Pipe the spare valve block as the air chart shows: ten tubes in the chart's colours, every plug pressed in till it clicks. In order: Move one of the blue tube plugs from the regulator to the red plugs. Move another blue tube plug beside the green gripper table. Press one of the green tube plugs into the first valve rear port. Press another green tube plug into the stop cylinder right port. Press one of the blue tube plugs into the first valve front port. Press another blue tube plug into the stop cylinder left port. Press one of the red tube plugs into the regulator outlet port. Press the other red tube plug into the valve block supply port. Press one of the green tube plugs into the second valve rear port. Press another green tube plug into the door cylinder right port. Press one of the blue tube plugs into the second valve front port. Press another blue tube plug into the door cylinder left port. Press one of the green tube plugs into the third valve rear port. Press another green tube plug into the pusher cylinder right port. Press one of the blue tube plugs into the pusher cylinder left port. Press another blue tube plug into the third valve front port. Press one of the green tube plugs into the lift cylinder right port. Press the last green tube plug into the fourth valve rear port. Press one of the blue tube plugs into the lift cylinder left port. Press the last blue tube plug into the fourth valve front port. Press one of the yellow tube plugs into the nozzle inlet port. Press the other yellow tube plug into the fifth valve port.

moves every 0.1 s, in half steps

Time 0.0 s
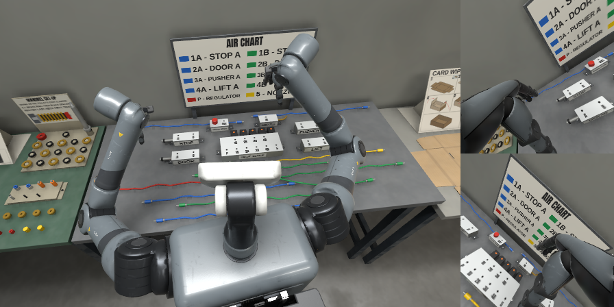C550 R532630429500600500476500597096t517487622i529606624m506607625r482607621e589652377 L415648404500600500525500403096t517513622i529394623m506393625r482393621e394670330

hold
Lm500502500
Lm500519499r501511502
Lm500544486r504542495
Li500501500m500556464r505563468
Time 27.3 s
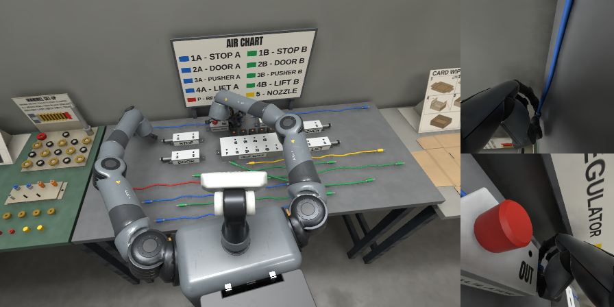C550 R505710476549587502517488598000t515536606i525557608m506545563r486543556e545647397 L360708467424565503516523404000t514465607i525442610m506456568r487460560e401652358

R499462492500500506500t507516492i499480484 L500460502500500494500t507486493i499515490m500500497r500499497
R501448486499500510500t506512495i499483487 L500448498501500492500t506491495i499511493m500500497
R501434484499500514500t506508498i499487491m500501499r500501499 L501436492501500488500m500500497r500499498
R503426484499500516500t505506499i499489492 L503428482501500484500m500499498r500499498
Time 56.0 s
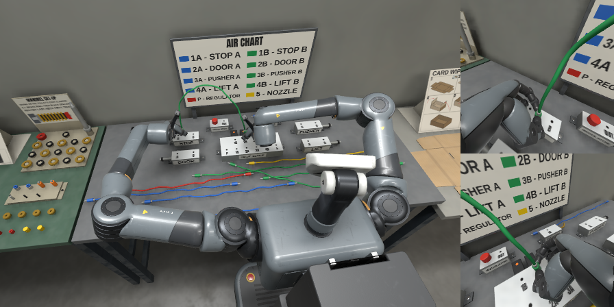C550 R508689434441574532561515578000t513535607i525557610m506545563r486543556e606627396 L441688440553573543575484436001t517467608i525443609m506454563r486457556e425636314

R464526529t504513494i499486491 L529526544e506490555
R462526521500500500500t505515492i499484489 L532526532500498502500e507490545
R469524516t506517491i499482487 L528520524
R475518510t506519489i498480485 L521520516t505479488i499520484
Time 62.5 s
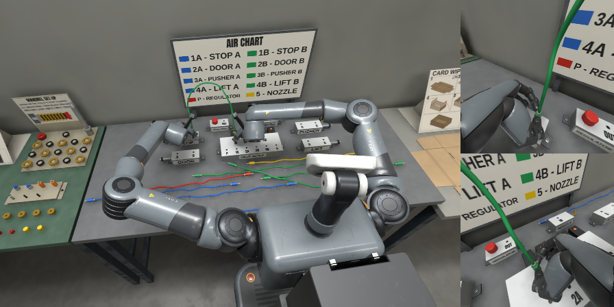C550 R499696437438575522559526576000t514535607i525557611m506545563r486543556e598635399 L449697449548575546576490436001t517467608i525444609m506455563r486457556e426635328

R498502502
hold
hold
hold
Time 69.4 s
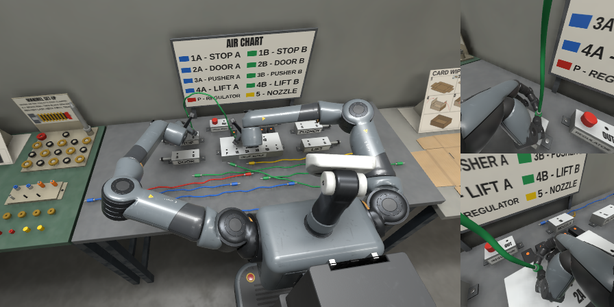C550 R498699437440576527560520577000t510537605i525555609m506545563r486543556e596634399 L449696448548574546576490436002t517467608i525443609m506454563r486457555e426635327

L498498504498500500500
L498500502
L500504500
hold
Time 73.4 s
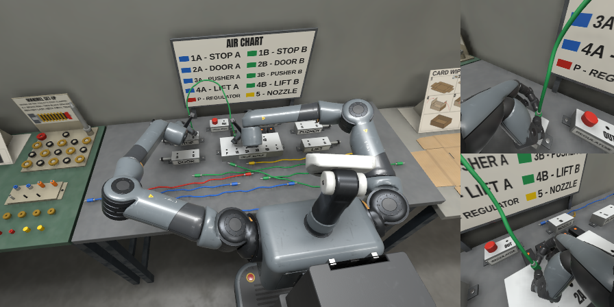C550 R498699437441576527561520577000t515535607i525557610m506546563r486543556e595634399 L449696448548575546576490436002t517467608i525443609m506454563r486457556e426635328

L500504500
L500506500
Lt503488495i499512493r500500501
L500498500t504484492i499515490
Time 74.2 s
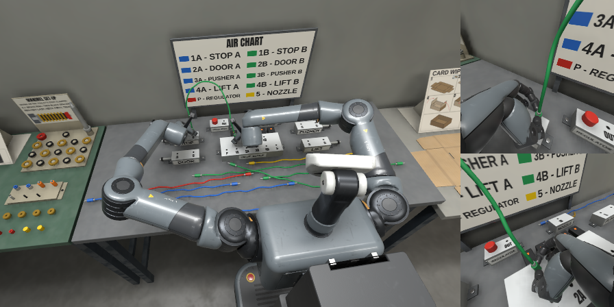C550 R498699437441576527561520577000t515535607i525557610m506546563r486543556e596634399 L449696448548575545576490436001t517467608i525443609m506454563r486457557e426635328

hold
Lt503487494i499512492r500500499
Lt503488495i499512493
hold
L500496500t503488494
L502492500
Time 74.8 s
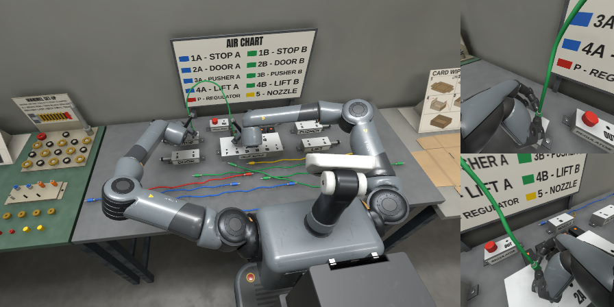C550 R498699437441576527561520577000t515535607i525557610m506546563r486543556e595634399 L449696448548575545576490436001t517467608i525444610m506454563r486457556e426635328

L502490500
L500492498
hold
hold
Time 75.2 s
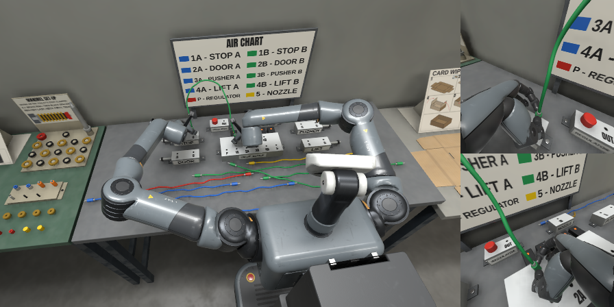C550 R498699437441576527561520577000t515535607i525557610m506546563r486543556e595634399 L449695448548575546576490436001t517467608i525444610m506454563r486457556e426635327

hold
L502502502
L506504504
L506504502500500498500
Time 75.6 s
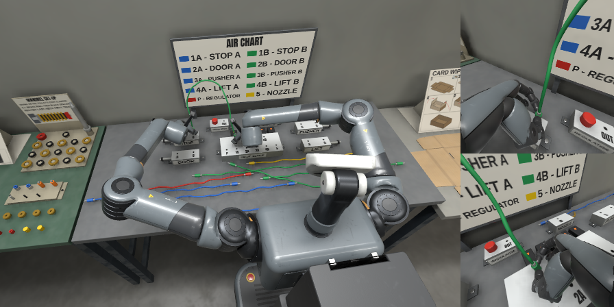C550 R498699437441576527561520577000t515535607i525557610m506546563r486543556e595634399 L450695449548575545576490436001t517467608i525444610m506454563r486457556e426635328

L504504500
Rt503512495i499489494 L500504500
L500504500
L500504500
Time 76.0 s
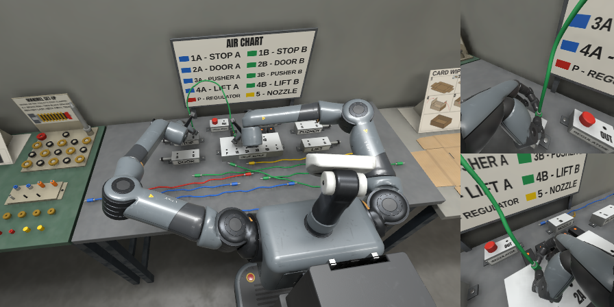C550 R499699437441576527561520577000t514535607i525557610m506546563r486543556e595634399 L450696449549574546576489436001t517467608i525444610m506454563r486457556e426635328

L500506500t503487494i499513492r500500501
L500500500t503484492i499515490
Lt504482490i499517488
hold
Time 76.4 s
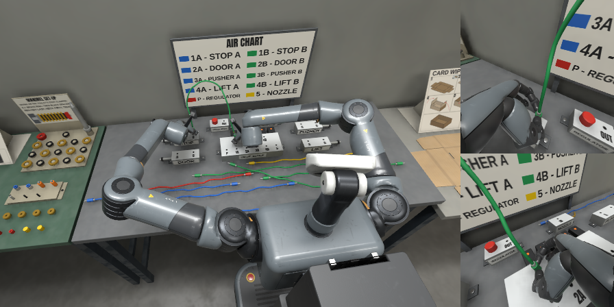C550 R498699437441576527561520577000t514535607i525557610m506546563r486543556e595634399 L450696449549575546576489436001t517467608i525444609m506454563r486457557e426635328

hold
hold
hold
L500496502t504483491i499516489
L500494502t503487494i499512492r500500499
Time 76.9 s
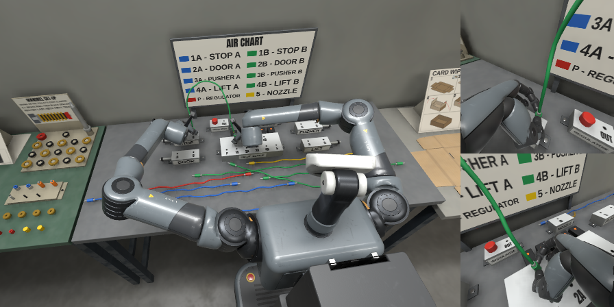C550 R498699437441576527561520577000t514535607i525557610m506546563r486543556e596634399 L450695449549575545576489436001t517467608i525444609m506454563r486457557e426635328

Rt503512494i499488493 L500490500t503488494
Rt504515492i499486491 L500492500
Rt504517491i499484490
Rt504516491i499485490
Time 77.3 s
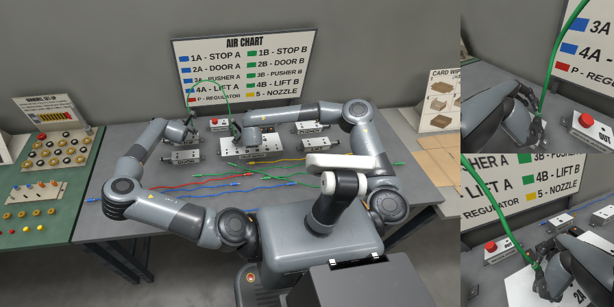C550 R498699437441576527561520577000t513535606i525557610m506546563r486543556e595634399 L450694449549575546576489436001t517467608i525444609m506454563r486457556e426635328

Rt504512494i499488493
Rt505514493i499487492 L500498500
Rt506516492i499484490
Rt506518490i498482488
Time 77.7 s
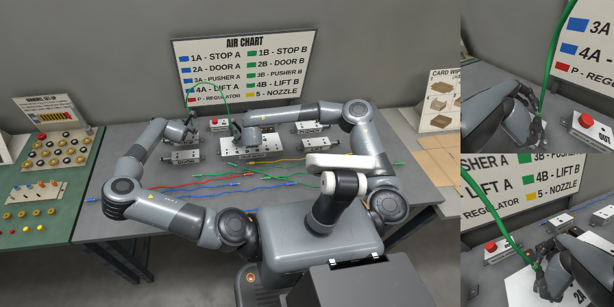C550 R498699437441576527561520577000t512536606i525556610m506546563r486543556e595634399 L450694449549575546576489436001t517467608i525444609m506454563r486457556e426635327

Rt507520488i499480486 L496500502
Rt507522486i498479484 L494502502500500502500
R500500500t508518490i499483488 L496504502
Rt508513494i499488492m500500499r500500499
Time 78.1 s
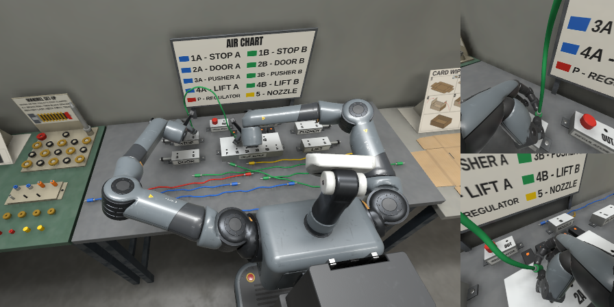C550 R498699437441576527561520577000t509537605i525554609m506546563r486543556e595634399 L449694449548575545576490436001t517467608i525444609m506454563r486457556e426635328

Rt508509496i499492495 L500504500
L500504500
Rt508509496 L500504500
L500504500
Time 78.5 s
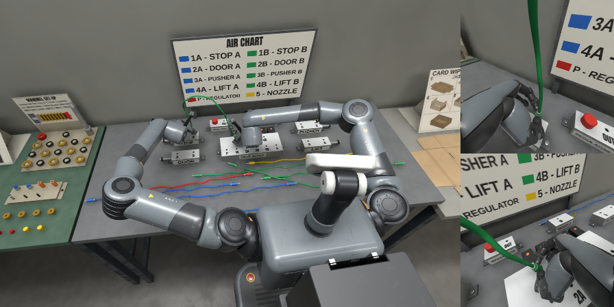C550 R499699437441576527561520577000t511537606i525556610m506546562r486543555e596634399 L449695449548575545576490436001t517467608i525444609m506454563r486457556e426635328

L500504500
hold
Rm500500501r500500501 L500504500
L500506500
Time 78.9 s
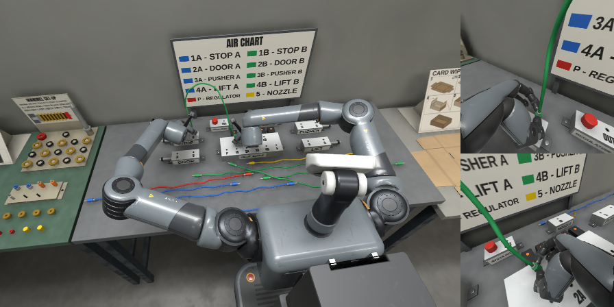C550 R499699437441576527561520577000t512536606i525556610m506546562r486543556e596634399 L449696449548575546576490436002t517467608i525444609m506454563r486457556e426635328

L500500500t503486493i499513491r500500501
Lt503484492i499514490
hold
hold
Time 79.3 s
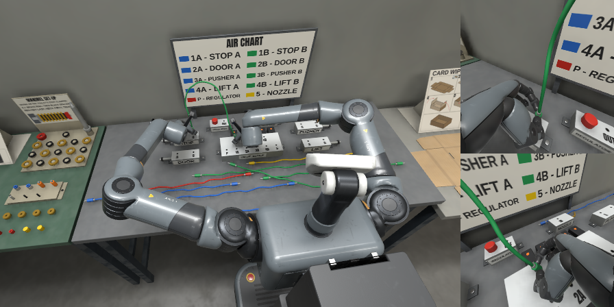C550 R499699437441576527561520577000t512536606i525556610m506546563r486543556e596634399 L449696449548575545576490436001t517467608i525444609m506454563r486457557e426635328

hold
hold
Lt503486494i499513492
Lt503488495i499511493
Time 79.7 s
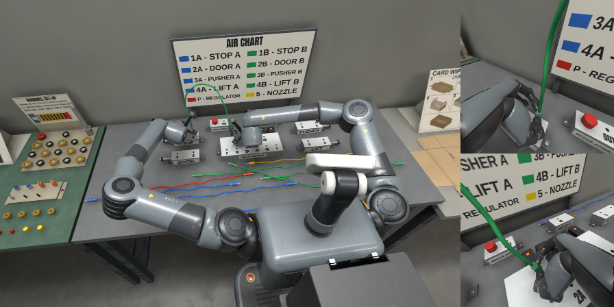C550 R499699437441576527561520577000t512536606i525556610m506546563r486543556e595634399 L449696449548575545576490436001t517467608i525444609m506454563r486457557e426635328

hold
hold
L500496500
L500492500
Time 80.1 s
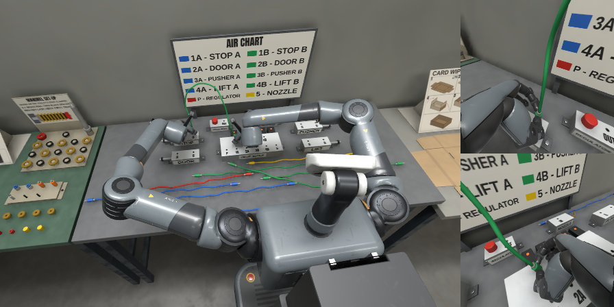C550 R498699437441576527561520577000t512536606i525556610m506546563r486543556e595634399 L449695449548575545576490436001t517467608i525444609m506454563r486457557e426635328

L500490500
L500492500
hold
L500498500
hold
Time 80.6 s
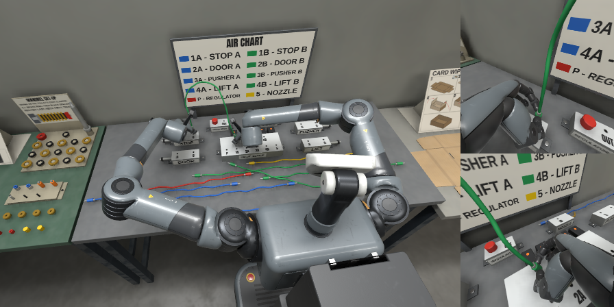C550 R498699437441576527561520577000t512536606i525556610m506546563r486543556e596634399 L448694449548575545576490436001t517467608i525444609m506454563r486457557e426635328

hold
L500500498
L498502496
L496504496
L498506498
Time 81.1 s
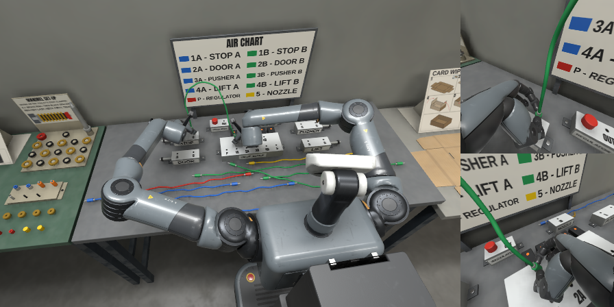C550 R499699437441576527561520577000t512536606i525556610m506546563r486543556e596634399 L448694449548575546576490436001t517467608i525444609m506454563r486457557e426635327

L500506498
L502504500
L500504500
L500504500
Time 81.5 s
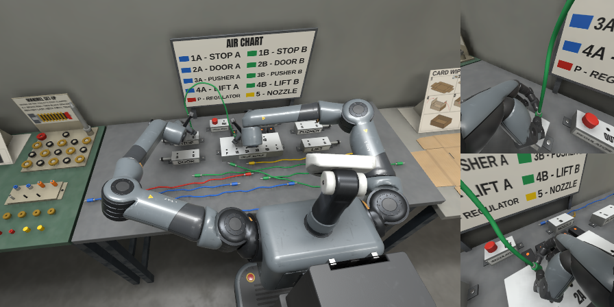C550 R499699437441576527561520577000t512536606i525556610m506546563r486543556e596634399 L448696448548575545576490436001t517467608i525444609m506454563r486457557e426636327

L500504500
hold
L500506500
Lt503486493i499513491
L500500500t503482491i499516489
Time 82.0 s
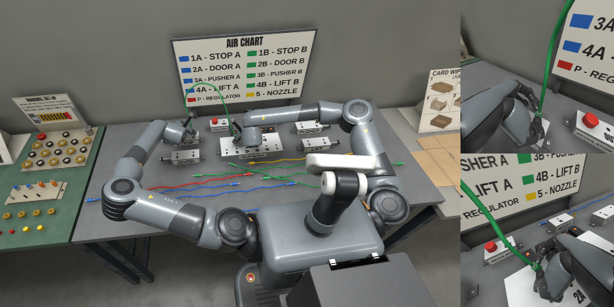C550 R499699437441576527561520577000t512536606i525556610m506546563r486543556e595634399 L448696448548575546576490436002t517467608i525444609m506454563r486457557e426636327

hold
hold
hold
hold
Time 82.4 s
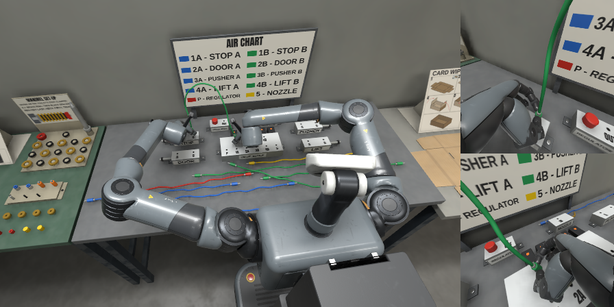C550 R499699437441576527561520577000t513536606i525556610m506546563r486543556e595634399 L448696448548575545576490436001t517467608i525444609m506454563r486457557e426636327

hold
L500496500t503486493i499513491r500500499
L500492500t503488495i499511493
L502490500
L502492500
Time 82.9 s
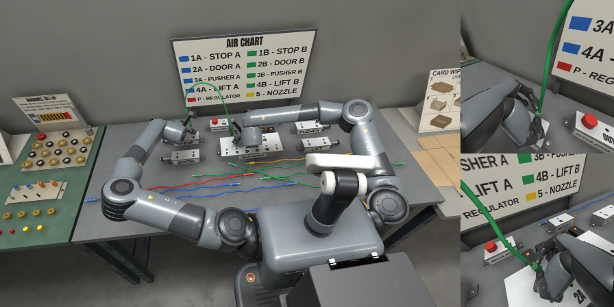C550 R498699437441576527561520577000t513536606i525556610m506546563r486543556e596634399 L448694448548575545576490436001t517467608i525444609m506454563r486457556e426636327

hold
hold
hold
hold
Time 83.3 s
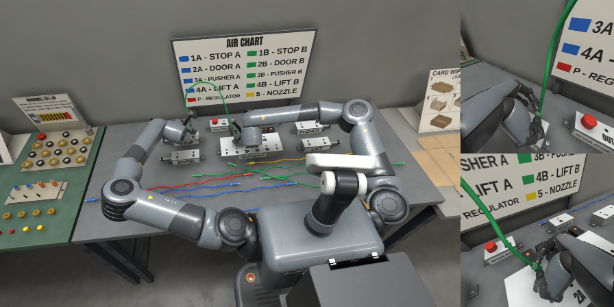C550 R498699437441576527561520577000t513536606i525556610m506546563r486543556e596634399 L448694448548575546576490436001t517467608i525444609m506454563r486457556e426635327

L502500498
Rt506510495 L506500498500500498500
L506500498
L504504498
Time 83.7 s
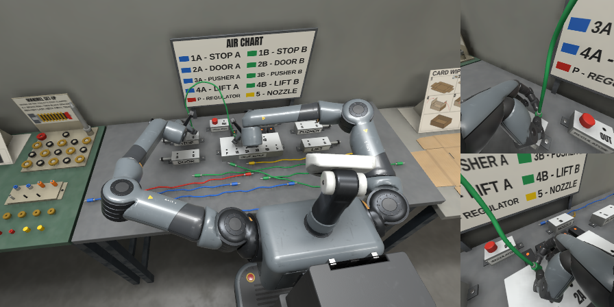C550 R498699437441576527561520577000t513536606i525556610m506546563r486543556e596634399 L449694448549574546576489436001t517467608i525444609m506454563r486457556e426635327

hold
L500504500
L500504500
L500506500
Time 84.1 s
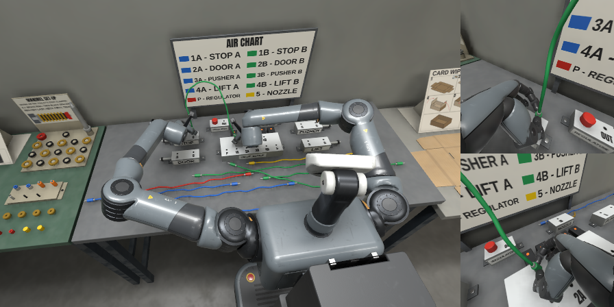C550 R498699437441576527561520577000t513536606i525556610m506546563r486543556e596634399 L449695448549574546576489436001t517467608i525444609m506454563r486457556e426636327

hold
L500504500
hold
L500504498
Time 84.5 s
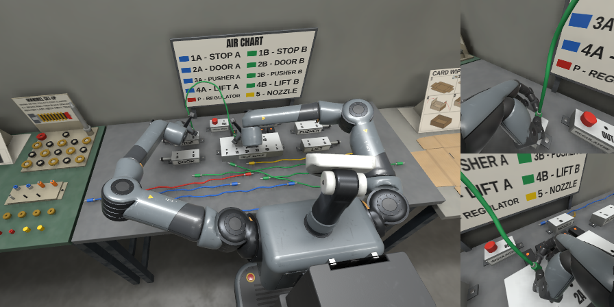C550 R498699437441576527561520577000t513536606i525556610m506546563r486543556e595634399 L449696448549574546576489436001t517467608i525444609m506454563r486457556e426636327

hold
L500500500
L502498500t503486493i499514491r500500501
hold
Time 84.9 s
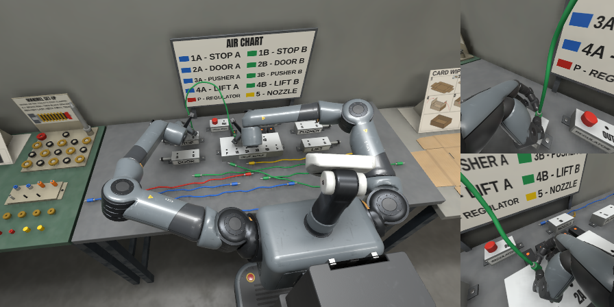C550 R498699437441576527561520577000t513536606i525556610m506546563r486543556e595634399 L449696448549575546576489436001t517467608i525444609m506454563r486457556e426636327

hold
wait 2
Li499513491
L502494500t503488495i499512493
L502492500
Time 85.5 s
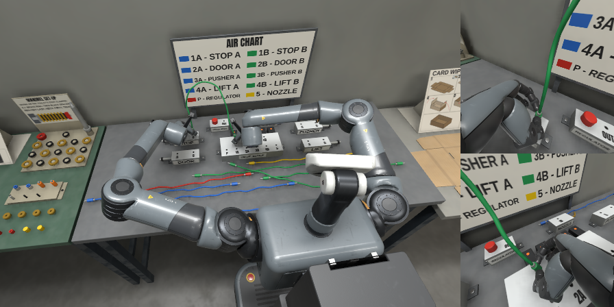C550 R498699437441576527561520577000t513535606i525556610m506546563r486543556e595634399 L449696448549574546576489436001t517467608i525444609m506454563r486457557e426636327

L500490498
L500492498
L500496500
hold
